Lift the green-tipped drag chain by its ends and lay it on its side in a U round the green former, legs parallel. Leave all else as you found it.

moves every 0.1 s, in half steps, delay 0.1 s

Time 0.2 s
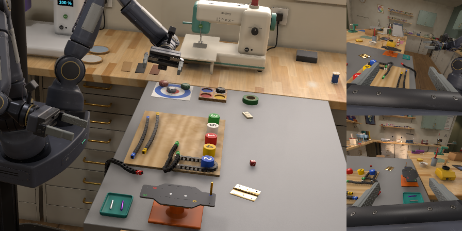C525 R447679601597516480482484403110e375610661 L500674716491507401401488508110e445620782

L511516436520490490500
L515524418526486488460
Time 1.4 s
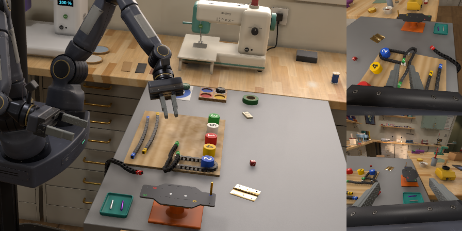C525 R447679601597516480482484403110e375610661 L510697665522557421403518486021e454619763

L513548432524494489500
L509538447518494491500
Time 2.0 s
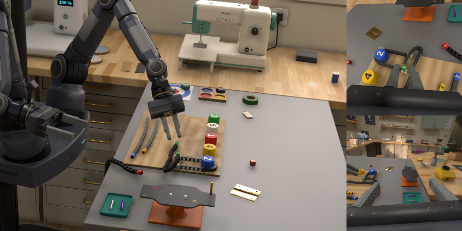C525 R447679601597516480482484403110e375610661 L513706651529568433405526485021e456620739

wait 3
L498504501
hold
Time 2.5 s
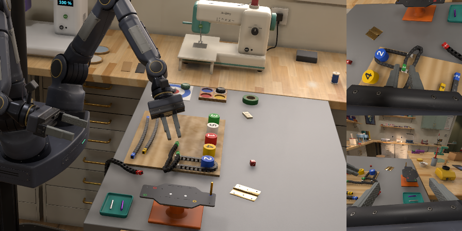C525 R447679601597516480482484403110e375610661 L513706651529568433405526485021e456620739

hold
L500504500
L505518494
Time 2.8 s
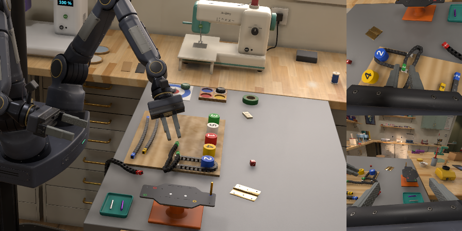C525 R447679601597516480482484403110e375610661 L513707651529568433405526485021e456620739

L509532485
L512540480
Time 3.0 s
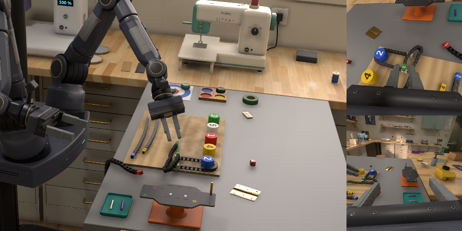C525 R447679601597516480482484403110e375610661 L513708651529568433405526485021e457621739

L512540480
L511534484
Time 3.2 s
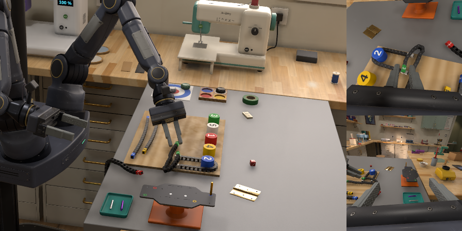C525 R447679601597516480482484403110e375610661 L515712649529568433405526485021e461624737

L507524489
L504512495
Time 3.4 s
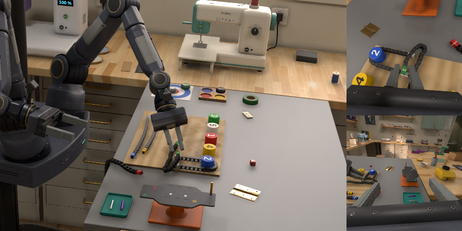C525 R447679601597516480482484403110e375610661 L516716647529568433405526485021e464626736

hold
hold
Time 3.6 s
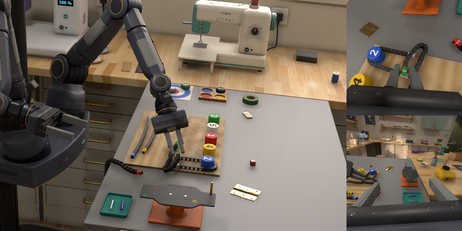C525 R447679601597516480482484403110e375610661 L517717646529568433405526485021e466627735

L497500500500500500479
hold
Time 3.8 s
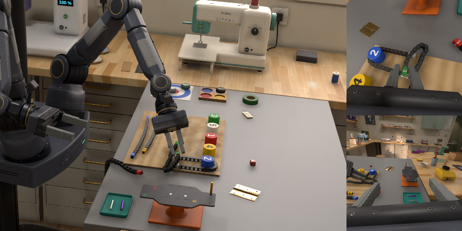C525 R447679601597516480482484403110e375610661 L517717646529568433405526485021e466627735

hold
hold
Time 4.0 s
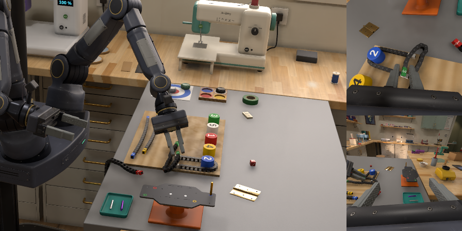C525 R447679601597516480482484403110e375610661 L517717646529568433405526485019e466627735

hold
hold
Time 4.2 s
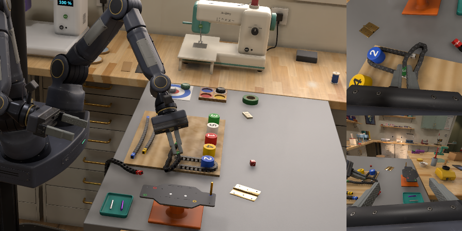C525 R447679601597516480482484403110e375610661 L517717646529568433405526485009e466627735

hold
hold
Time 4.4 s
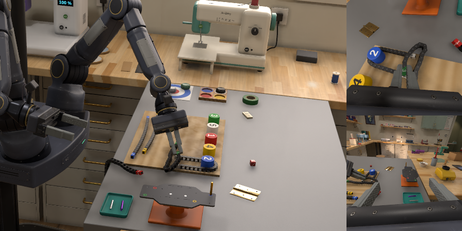C525 R447679601597516480482484403110e375610661 L517717646529568433405526485009e466627735

R516504508504500505493 L499482506498498501500
R535506516507498509482 L498462514498494504500
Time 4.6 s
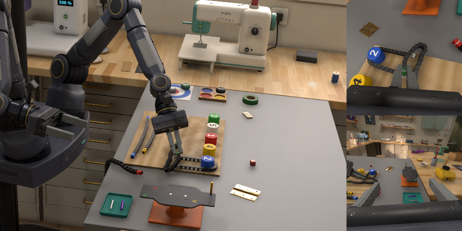C525 R447679601597516480482484403110e375610661 L517717646529568433405526485009e466627735

R550508522510498513500 L506450531499486511500
R560512525511498514480 L516448546496478518500
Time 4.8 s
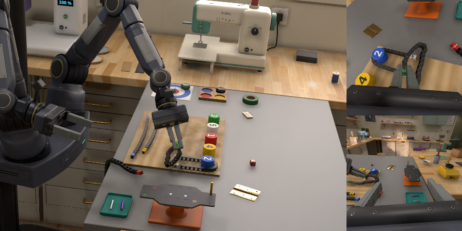C525 R452679603596521481484487402094e374611662 L517712648530568433405524482009e462625735

R562514528511498517500 L527458558496470521500
R566516530512498519489 L533470565496462521500
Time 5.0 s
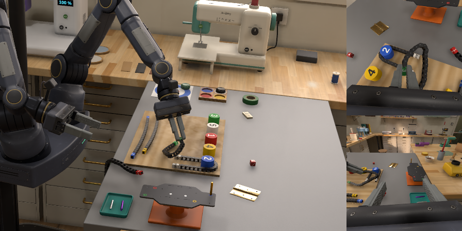C525 R459681605595527483485490402081e372611663 L519706654531569435405516473009e457621736

R565516528514500517500 L539480566496460518500
R565518528514500517490 L544486570498460517500
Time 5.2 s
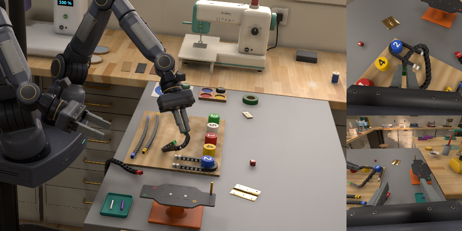C525 R466682608593534485486493401070e371611661 L523703660535571438409509459009e452619736

R564520526512500516500 L549494573499460516500
R561520526512500516489 L553500575500458510500
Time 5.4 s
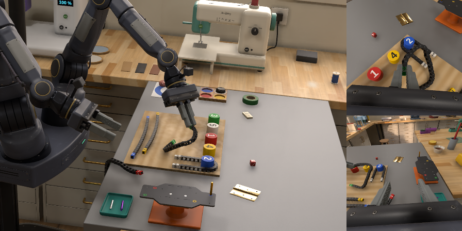C525 R473684611590541487487497401061e371611656 L528702668539573443416503446009e449617736

R562522528514500517500 L563502578499456506500
R562522528512500516489 L565502576501456502500
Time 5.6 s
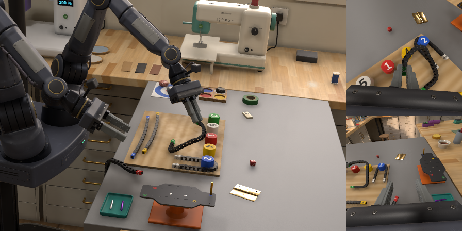C525 R479686614588547489486501401050e372611649 L534702676545574450425500434009e448617735

R564522526512500516500 L565502574500456500500
R562522525512500516492 L562504570502456499500
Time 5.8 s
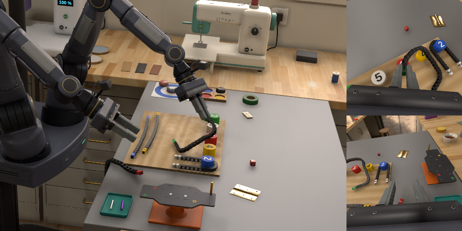C525 R486688617585552491486505401039e375611641 L541702684552575458437500422009e448618733

R564522526512502516500 L562506570502456499500
R562526528514502517500 L559506566502456499500
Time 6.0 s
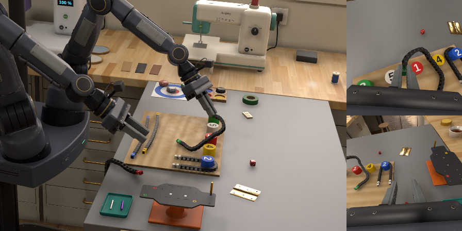C525 R493691620581558493485509401031e379613630 L548702692558574467451500413009e448619729

R559526527512502516500e565534421 L554510562500456500500
R559526527512502516500e572536433 L551514559500456500500
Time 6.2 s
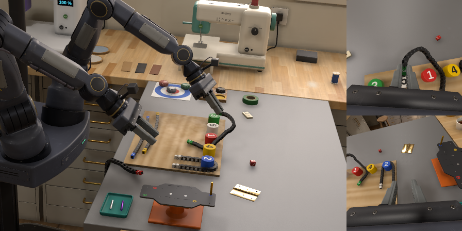C525 R500693623577563495484513402031e385616619 L554703699562575477465500406009e449621723

R552522525511502514500 L542516551500464497500
R546520520510502513500 L532514541500470497500
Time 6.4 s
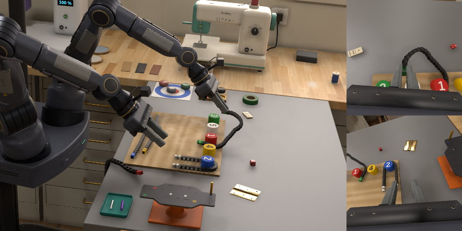C525 R506696625574568498482516403031e393620612 L559704705565575486480500402009e450625716

R524512512 L516508523500482500500
R506504505
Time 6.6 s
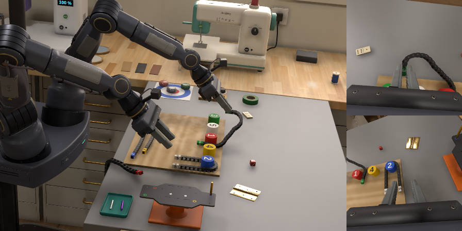C525 R511698627571571499481518403031e400624607 L562706708567574493489500401009e452629711

hold
R498500501
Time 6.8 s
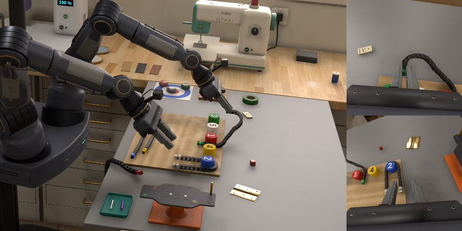C525 R511698627571571499481518404031e401625607 L562706709566574494491500400009e452630709

R501500504 L498502501e499502493
R510502523498496501500 L498510501e501506492
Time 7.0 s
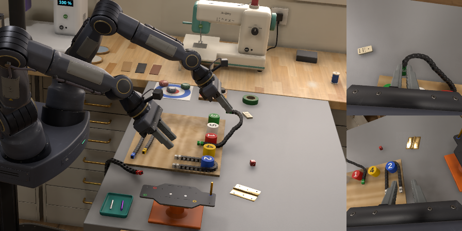C525 R511698627571571499481518404031e401624607 L562706709567574494490500400009e452630709

R522504544496490501500 L497518500e504508492
R535508564492486503500 L497522500e504510492
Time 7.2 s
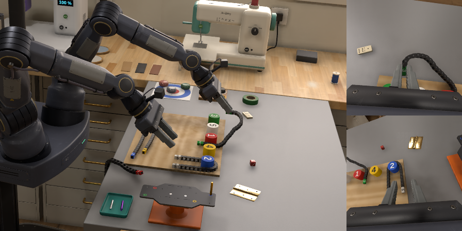C525 R513698630570571500483517403031e403625607 L562707709566574494490500400009e452630708

R542512576491484505500 L497520500e504508492
R546516586491484505500 L497522500e506506495
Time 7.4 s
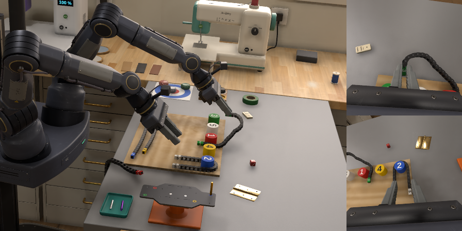C525 R517699638569572502488514402031e408627606 L562709708567574494490500400009e453631707

R545516584491484502500 L496520501e507504499
R545518587491482502500 L497520500
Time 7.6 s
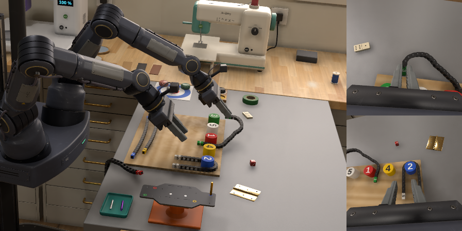C525 R522701647568573504494511401031e417629607 L562711708566574494490500400009e453632707

R544522582491482502500 L496520498
R544524582491484502500 L496520498
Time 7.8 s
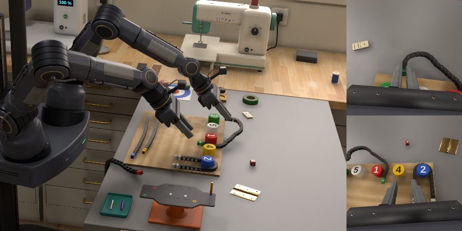C525 R527703656567574506501507400031e426632609 L562713708566574494490500400009e454633707

R543524581490484500500 L497520500
R534520567491486502500
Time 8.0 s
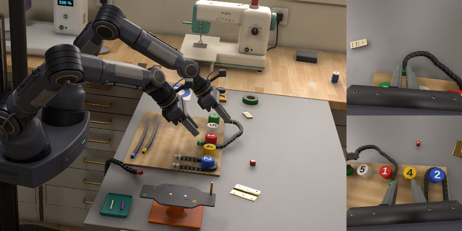C525 R532706664566575507506504400031e434636612 L562715708567574494490500400009e455633707

R527516550493488501500
R512510526 L497500500
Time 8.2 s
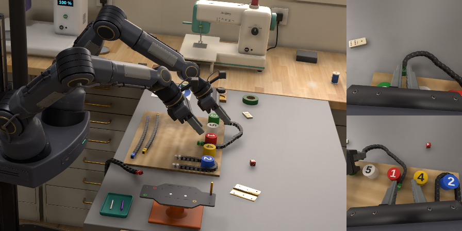C525 R536708671565576508511501401031e441639616 L562717708566574494490500400009e455633707

R503504510
hold
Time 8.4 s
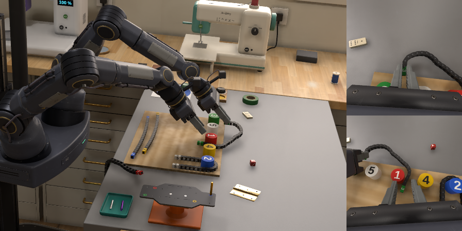C525 R537708673565576508513500401031e443640618 L562716708566574494490500400009e455633707

hold
hold
hold
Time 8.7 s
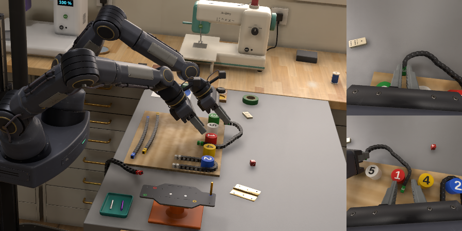C525 R537708673565575508513500401031e443640618 L562716708566574494490500400009e455633707

L498500501
R497500500
hold
L497500500
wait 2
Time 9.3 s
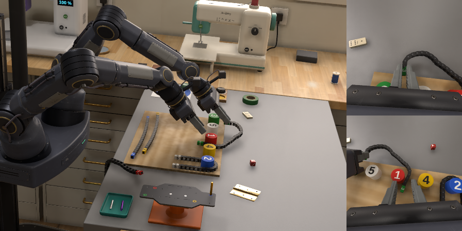C525 R537708673565575508513500401031e443640618 L562716708566574494490500400009e455633707

R499522506500496500500 L498500501
R501540512500494500500
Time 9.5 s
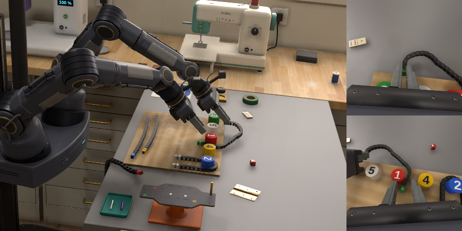C525 R537708673565575508513500401031e443640618 L562716708566574494490500400009e455633707

R500550510
R499542506500498500500
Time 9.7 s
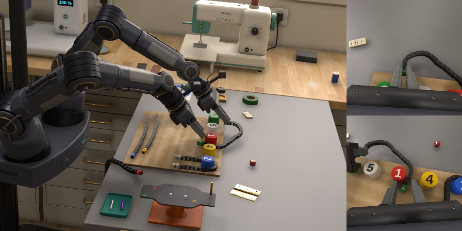C525 R537714674565576510515500401031e445642618 L562716708566574494490500400009e455633707

R498538504500498500500
R498528501
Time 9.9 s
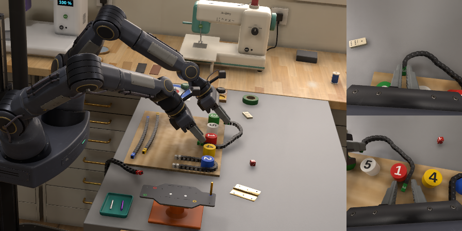C525 R537718675565576510516500401031e447643618 L562716708566574494490500400009e455633707

R497516502
hold
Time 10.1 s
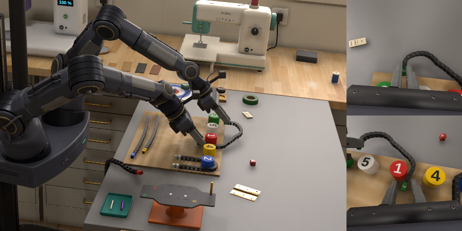C525 R537721675565576511516500401031e448644619 L562716708566574494490500400009e455633707

hold
R500500500500500500470
hold
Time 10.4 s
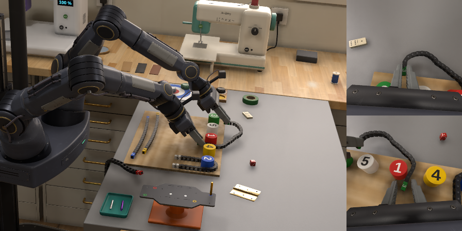C525 R537721675565576511516500401031e448645619 L562716708566574494490500400009e455633707

hold
hold
